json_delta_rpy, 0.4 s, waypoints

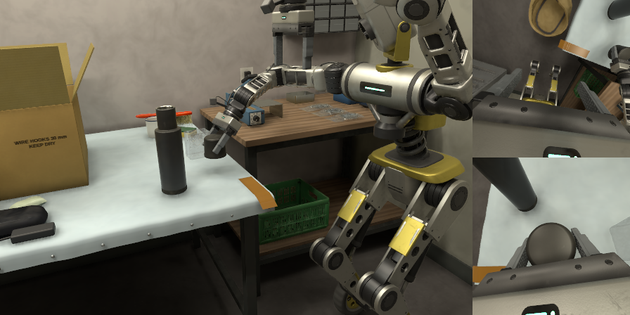R 492 -356 92, 67 1 -74, 2 -100 0, 77. L 403 -6 394, 0 0 -100, 0 -100 0, 110. Camera 974 788 500, -42 -84 -34, -88 46 -5

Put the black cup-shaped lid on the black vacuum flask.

{"right": {"position": {"x": 39.4, "y": 15.7, "z": 140.9}, "rotation": {"roll": 0.1, "pitch": 0.1, "yaw": -3.8}, "grip": 0.61}, "left": {"position": {"x": 0.3, "y": 0.2, "z": -0.2}}}
